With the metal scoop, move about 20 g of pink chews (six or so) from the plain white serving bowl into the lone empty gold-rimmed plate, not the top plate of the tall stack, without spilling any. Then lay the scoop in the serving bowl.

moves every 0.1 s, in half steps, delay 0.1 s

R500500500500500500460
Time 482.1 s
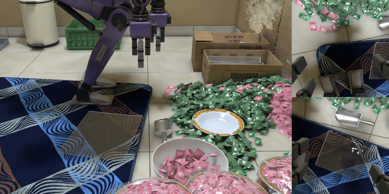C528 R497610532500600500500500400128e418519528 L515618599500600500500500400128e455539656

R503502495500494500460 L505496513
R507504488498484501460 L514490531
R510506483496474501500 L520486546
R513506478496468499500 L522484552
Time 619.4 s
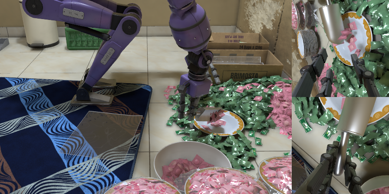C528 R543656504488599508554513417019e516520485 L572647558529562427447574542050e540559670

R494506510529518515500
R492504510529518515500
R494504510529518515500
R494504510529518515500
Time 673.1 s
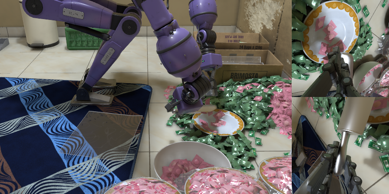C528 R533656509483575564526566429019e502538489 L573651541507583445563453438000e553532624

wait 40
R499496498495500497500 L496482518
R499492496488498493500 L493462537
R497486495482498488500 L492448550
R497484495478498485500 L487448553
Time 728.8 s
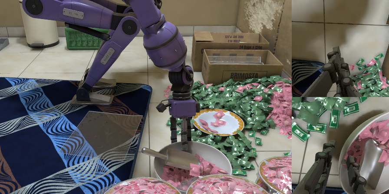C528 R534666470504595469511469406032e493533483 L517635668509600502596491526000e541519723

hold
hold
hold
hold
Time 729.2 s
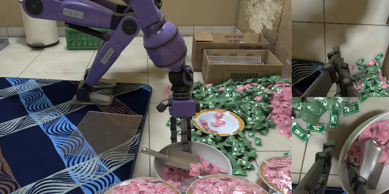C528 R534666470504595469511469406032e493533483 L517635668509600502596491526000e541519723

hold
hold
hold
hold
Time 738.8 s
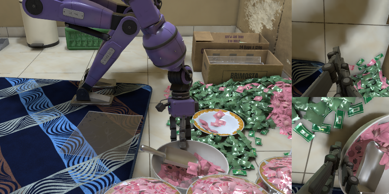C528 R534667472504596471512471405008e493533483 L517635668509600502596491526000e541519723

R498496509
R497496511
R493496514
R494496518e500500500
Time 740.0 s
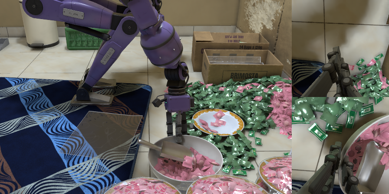C528 R531667481504596471512471405008e492533483 L517635668509600502596491526000e541519723

R500496500
hold
hold
hold
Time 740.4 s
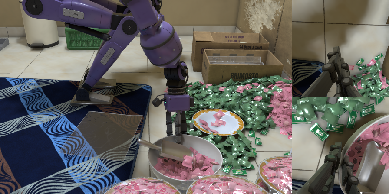C528 R531666481504596471512471405011e491533483 L517635668509600502596491526000e541519723

hold
hold
hold
hold
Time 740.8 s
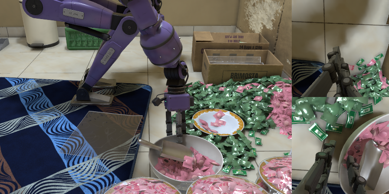C528 R531666481504595469511469406032e491533483 L517635668509600502596491526000e541519723

hold
R500498500
R499494502
R499488504
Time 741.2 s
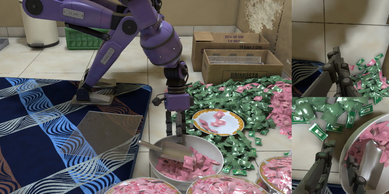C528 R531666481504595469511469406032e491533483 L517635668509600502596491526000e541519723

R500480506
R498472507
R497468511
R499464511
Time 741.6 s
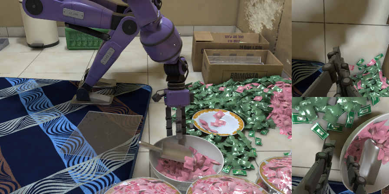C528 R531662483505595469511469406032e491530481 L517635668509600502596491526000e541519723

R501466512
R499470511
R498476507
R499482504
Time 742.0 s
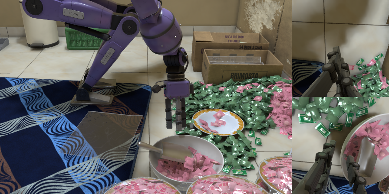C528 R530654485505595469511469406032e491524479 L517635668509600502596491526000e541519723

R501490504
hold
hold
hold
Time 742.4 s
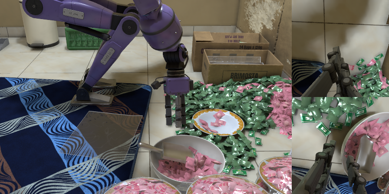C528 R530652486505595469511469406032e491522478 L517635668509600502596491526000e541519723

hold
hold
hold
hold
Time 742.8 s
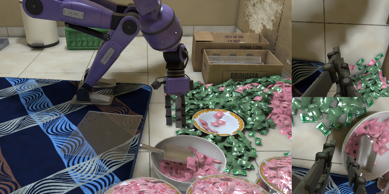C528 R530652486504595469511469406032e491522478 L517635668509600502596491526000e541519723

hold
hold
hold
hold
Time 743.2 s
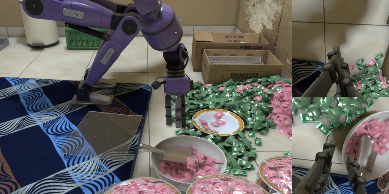C528 R530652486504595469511469406032e491522478 L517635668509600502596491526000e541519723

hold
hold
hold
hold
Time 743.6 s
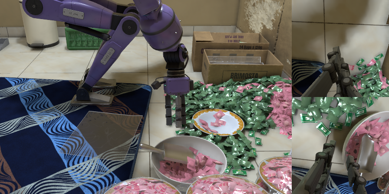C528 R530652486504595469511469406032e491522478 L517635668509600502596491526000e541519723

hold
hold
hold
hold
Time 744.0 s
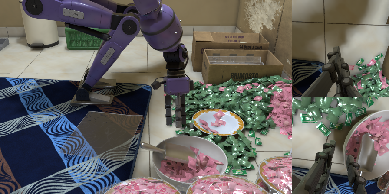C528 R530652486504595469511469406032e491522478 L517635668509600502596491526000e541519723

hold
hold
hold
hold
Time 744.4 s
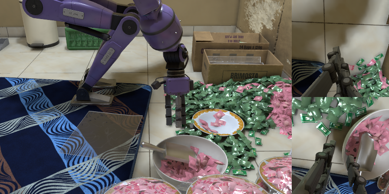C528 R530652486504595469511469406032e491522478 L517635668509600502596491526000e541519723

hold
hold
hold
hold
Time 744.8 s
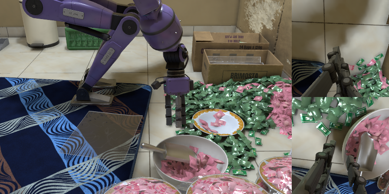C528 R530652486504595469511469406032e491522478 L517635668509600502596491526000e541519723

hold
hold
hold
hold
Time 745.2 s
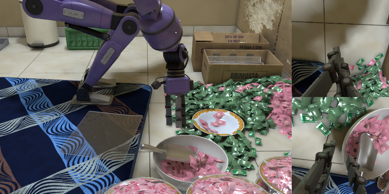C528 R530652486504595469511469406032e491522478 L517635668509600502596491526000e541519723

hold
hold
hold
hold
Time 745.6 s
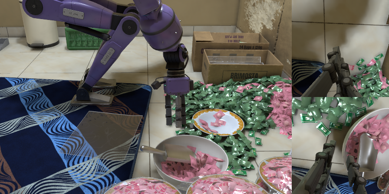C528 R530652486504595469511469406032e491522478 L517635668509600502596491526000e541519723

hold
hold
hold
hold
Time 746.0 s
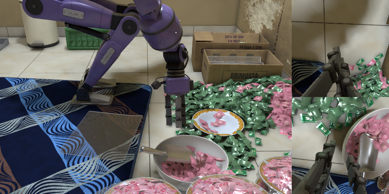C528 R530652486504595469511469406032e491522478 L517635668509600502596491526000e541519723

hold
hold
hold
hold
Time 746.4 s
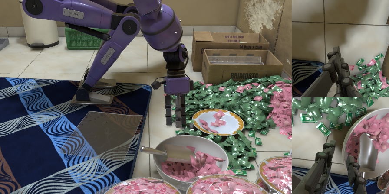C528 R530652486504595469511469406032e491522478 L517635668509600502596491526000e541519723

hold
hold
hold
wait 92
R507510494502500501500
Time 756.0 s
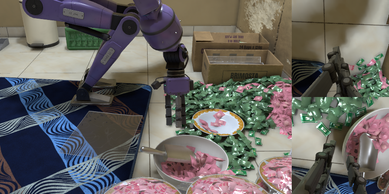C528 R530652486504595469511469406032e491522478 L517635668509600502596491526000e541519723

R513520488504500501500
R518530483506500500500
R514534482506500500500
R511534485504500501500
